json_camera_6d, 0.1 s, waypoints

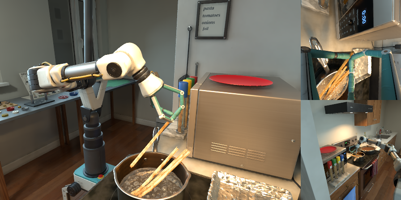R 104 75 700, 61 74 28, 52 -11 -84, 3, tips 0 -9 163, 2 5 167, -7 5 167. Base. Camera 1384, 2 -96 -29
{"arm": {"position": [0.104, 0.075, 0.700], "rotation": [0.589, -0.667, 0.456, 0.525, -0.113, -0.844], "gripper": 0.003, "thumb": [0.000, -0.009, 0.163], "index": [0.002, 0.005, 0.167], "middle": [-0.007, 0.005, 0.167]}, "base": [0.000, 0.000, 0.000]}

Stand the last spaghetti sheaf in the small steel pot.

{"arm": {"position": [0.124, 0.109, 0.676], "rotation": [0.568, -0.716, 0.406, 0.456, -0.137, -0.879], "gripper": 0.000, "thumb": [0.000, 0.000, 0.159], "index": [-0.010, -0.006, 0.157], "middle": [0.006, -0.003, 0.157]}, "base": [0.000, 0.000, 0.000]}
